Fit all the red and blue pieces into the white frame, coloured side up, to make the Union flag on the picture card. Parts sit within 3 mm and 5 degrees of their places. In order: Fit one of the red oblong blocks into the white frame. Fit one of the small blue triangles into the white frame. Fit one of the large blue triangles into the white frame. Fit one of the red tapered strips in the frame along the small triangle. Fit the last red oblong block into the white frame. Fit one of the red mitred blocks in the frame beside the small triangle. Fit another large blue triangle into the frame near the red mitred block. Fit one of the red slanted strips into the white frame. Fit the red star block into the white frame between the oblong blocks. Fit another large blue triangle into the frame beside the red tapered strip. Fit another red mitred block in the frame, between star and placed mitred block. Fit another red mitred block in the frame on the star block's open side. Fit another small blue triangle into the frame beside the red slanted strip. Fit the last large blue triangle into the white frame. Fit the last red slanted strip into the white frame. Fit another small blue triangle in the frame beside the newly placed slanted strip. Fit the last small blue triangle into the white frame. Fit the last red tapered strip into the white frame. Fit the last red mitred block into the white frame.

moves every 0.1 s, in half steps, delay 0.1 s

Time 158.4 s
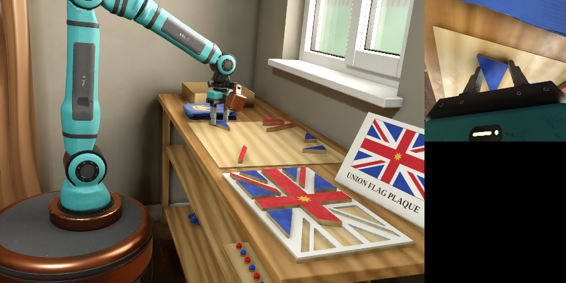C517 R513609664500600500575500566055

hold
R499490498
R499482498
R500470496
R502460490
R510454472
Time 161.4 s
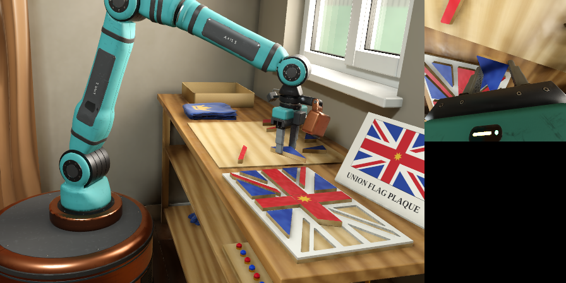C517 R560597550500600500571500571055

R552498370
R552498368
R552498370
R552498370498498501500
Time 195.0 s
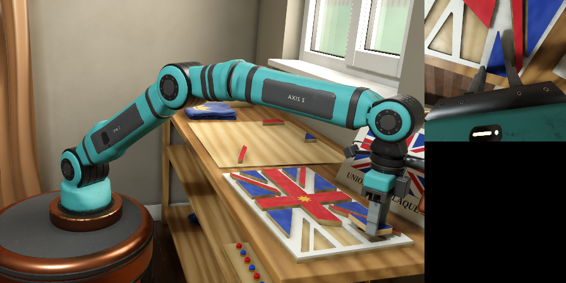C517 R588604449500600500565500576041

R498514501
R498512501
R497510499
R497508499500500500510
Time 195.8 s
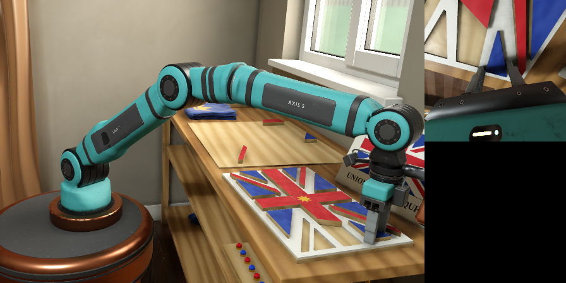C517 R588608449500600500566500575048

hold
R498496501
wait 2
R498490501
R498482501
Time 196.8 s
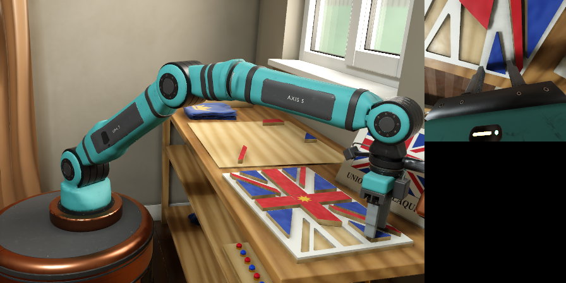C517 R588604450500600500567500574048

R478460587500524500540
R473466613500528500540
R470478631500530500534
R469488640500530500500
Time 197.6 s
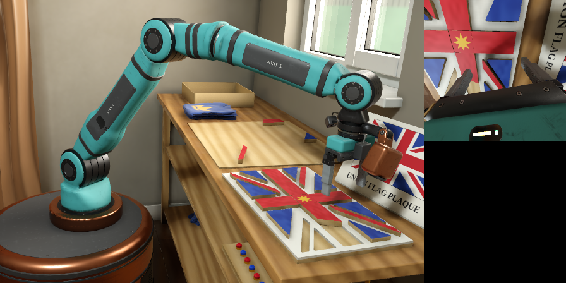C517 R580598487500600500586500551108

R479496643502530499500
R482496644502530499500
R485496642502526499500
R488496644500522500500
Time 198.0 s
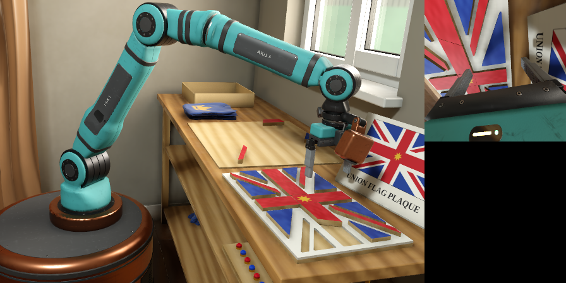C517 R578597508500600500593500537108

R490496643500516500500
R491496645500510500500
R494496643502506499500
R495496645
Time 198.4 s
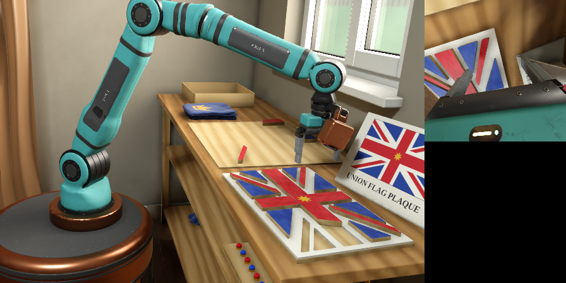C517 R577597535500600499597500526108

R499496643
R501496644
R503496644
R505496643
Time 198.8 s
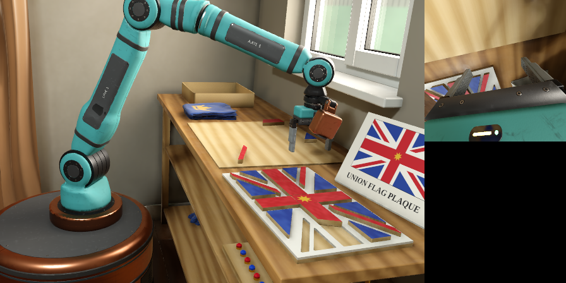C517 R577597559500600500597500525108

R508498644
R509496643
R510496645
R512496644
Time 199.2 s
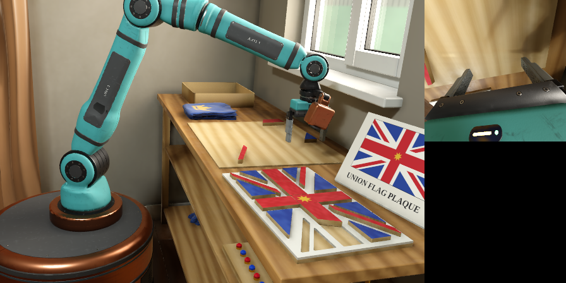C517 R579597582500600500597500525108

R516500643
R519504639
R519508631
R518512618
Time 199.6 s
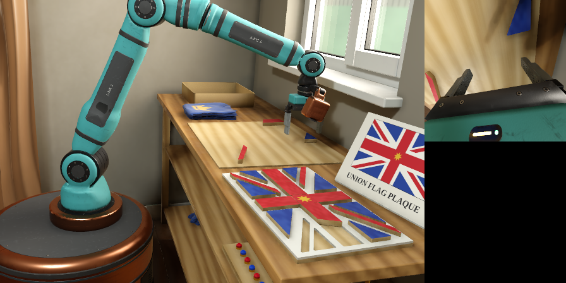C517 R582598606500600500597500525108

R514516596
R511518573
R507520549
R504518531
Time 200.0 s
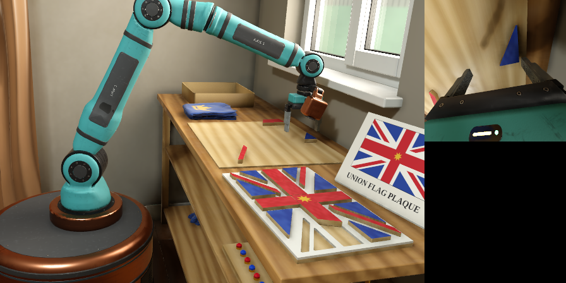C517 R585601620500600500597500525108

R502514514
R498508505
hold
hold
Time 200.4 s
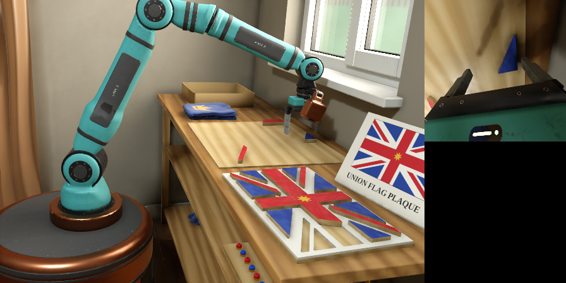C517 R586604624500600500597500525108

hold
R498506501
R498514501
R498520501
R498520501
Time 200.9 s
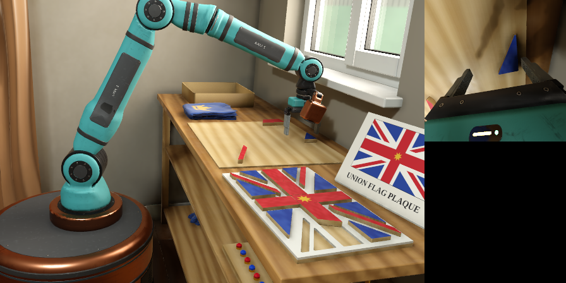C517 R585605624500600500597500525108

R498516501
R497512499
R491506499
R483500496
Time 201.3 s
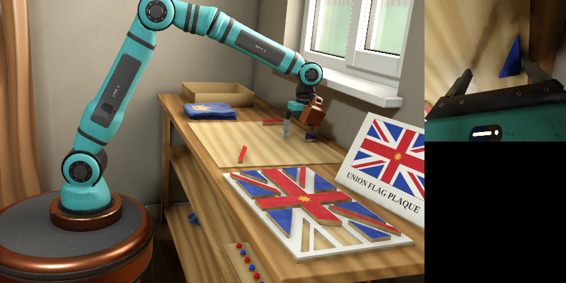C517 R585608624500600500597500525108

R466498492
R449496486
R437496483
R432496483
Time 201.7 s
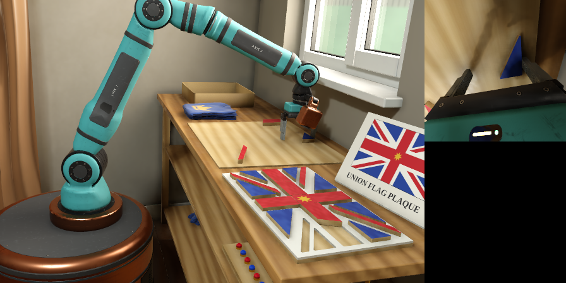C517 R581609623500600500597500525108

R432496483
R437498483
R449498486
R464498491
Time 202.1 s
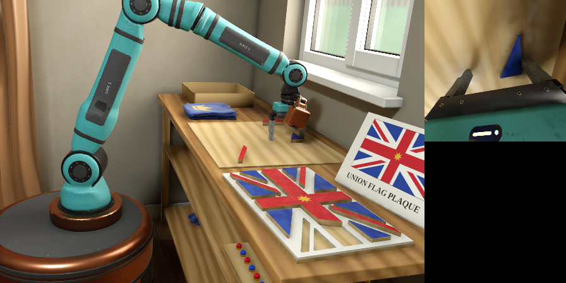C517 R571609620501600500597499525108

R481494497
R493492499
R498488501
R500484500
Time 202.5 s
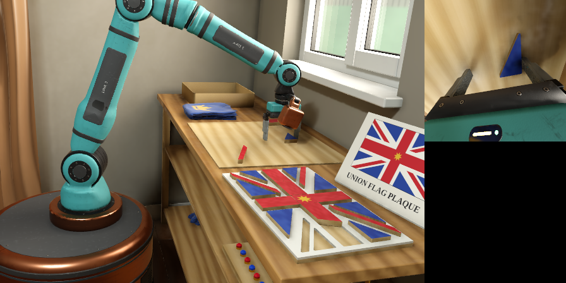C517 R566609619501600500597499525108

R500476500500502500500
R502470499500508500500
R511466500500522500500
R521468498500536500460
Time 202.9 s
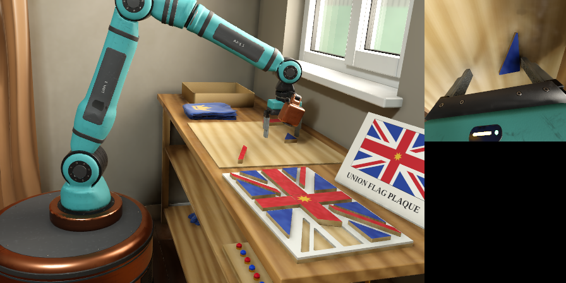C517 R567606619500600500597500525108

R531474496500550500460
R535486496500558500460
R535496496500558500475
R529504497500552500500
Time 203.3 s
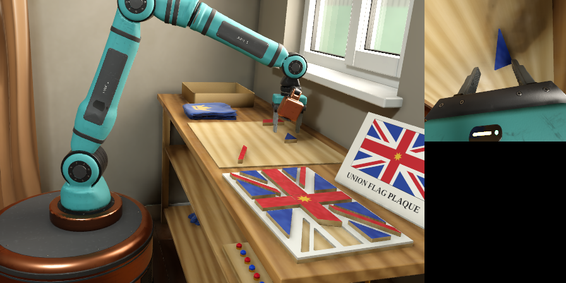C517 R571602618500600500600500500062

R521506498500540500500
R510508498500526500500
R504506500
R500502500
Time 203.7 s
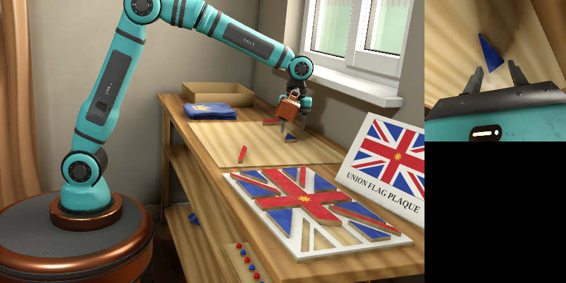C517 R576603618500600500597500474055

hold
R498498501500500500500
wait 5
R497506503
R496514506
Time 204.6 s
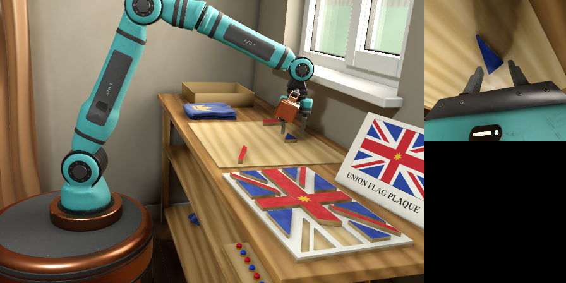C517 R576604618500600500596500472055

R496520506
R497520503
R498516501
R498512501
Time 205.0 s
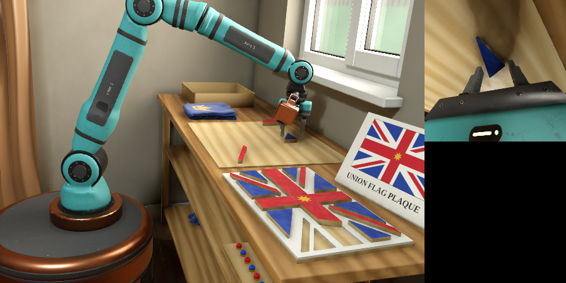C517 R576607619500600500596500472055

hold
hold
R498498501
R498498501500500500460
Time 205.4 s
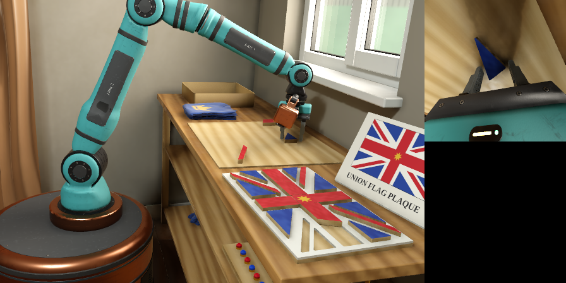C517 R576609619500600500596500472055

R498498501500500500460
R498496501500500500460
R498496501500500500490
R497496499500500500490
R497498499500500500490
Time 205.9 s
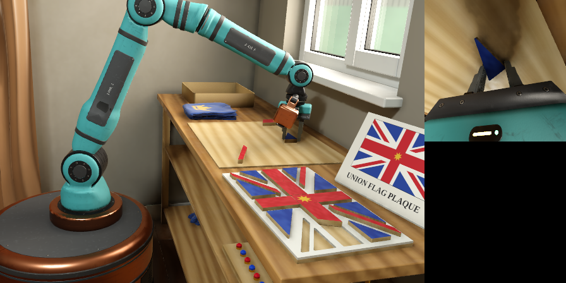C517 R576609619500600500596500472041

hold
hold
R498496501
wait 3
R498490501
R498482501
R497468497
R496458491
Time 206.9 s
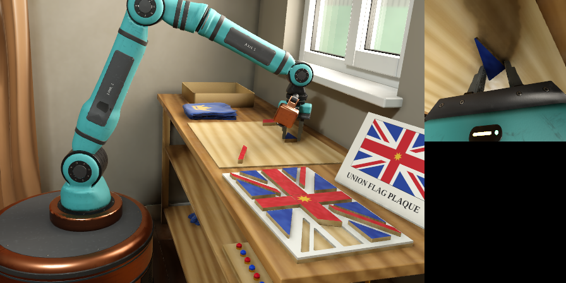C517 R576608619500600500596500472041

R496452469
R494452444
R491458411
R489466384
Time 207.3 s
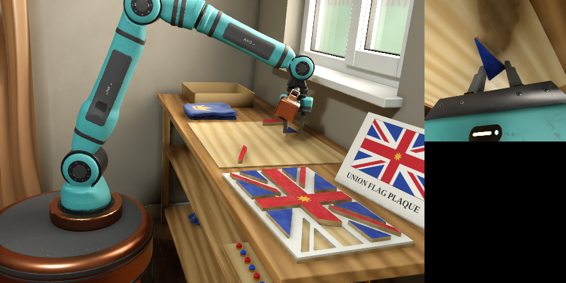C517 R575601615500600500596500472041

R486480367
R486490356
R485496355497498499500
R486496352
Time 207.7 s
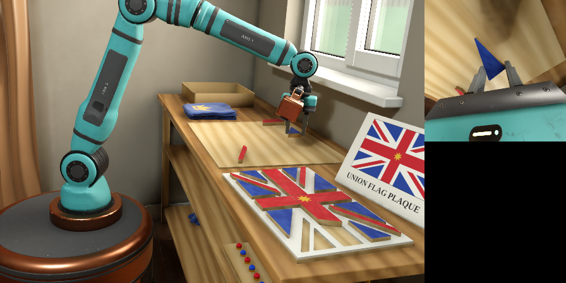C517 R574597595500600501596501472041

R485496355
R487498354
R487498354
R486498352
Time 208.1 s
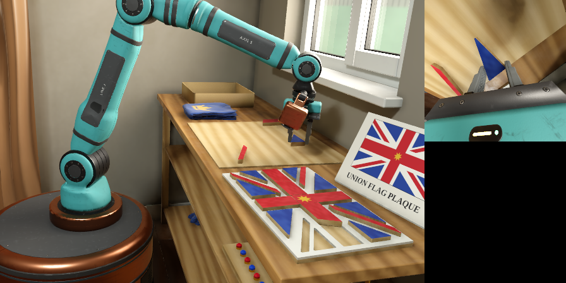C517 R572597570500600500596500473041

R485496353
R485498353
R485498355
R485498355500498500500
